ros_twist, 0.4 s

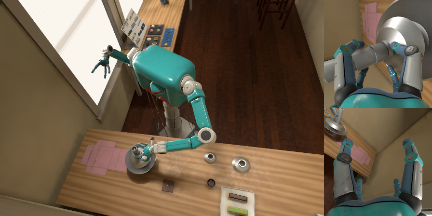R 272 -424 447, 85 51 -17, 51 -86 -2, 126, tips 0 -73 123, 72 0 123, 0 72 123, -72 0 123. L 519 185 200, 47 -66 -58, -81 -7 -58, 75, tips 0 44 123, 47 0 124, 0 -45 124, -43 0 123. Base. Camera 663 759 1456, -34 -46 -82, -65 74 -15

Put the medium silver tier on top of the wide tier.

right_twist: {linear: {x: 0.000, y: 0.000, z: 0.000}, angular: {x: 0.00, y: 0.00, z: 0.00}}
right_gripper: {position: 0.126}
right_thumb: {thumb_x: 0.000, thumb_y: 0.000, thumb_z: 0.000}
right_index: {index_x: 0.000, index_y: 0.000, index_z: 0.000}
right_middle: {middle_x: 0.000, middle_y: 0.000, middle_z: 0.000}
right_ring: {ring_x: 0.000, ring_y: 0.000, ring_z: 0.000}
left_twist: {linear: {x: -0.091, y: 0.092, z: 0.065}, angular: {x: 0.00, y: 0.09, z: 0.07}}
left_gripper: {position: 0.089}
left_thumb: {thumb_x: 0.000, thumb_y: -0.006, thumb_z: 0.001}
left_index: {index_x: -0.010, index_y: 0.000, index_z: -0.002}
left_middle: {middle_x: 0.000, middle_y: 0.005, middle_z: 0.001}
left_ring: {ring_x: 0.003, ring_y: 0.000, ring_z: 0.001}
cmd_vel: {linear: {x: 0.000, y: 0.000}, angular: {z: 0.000}}
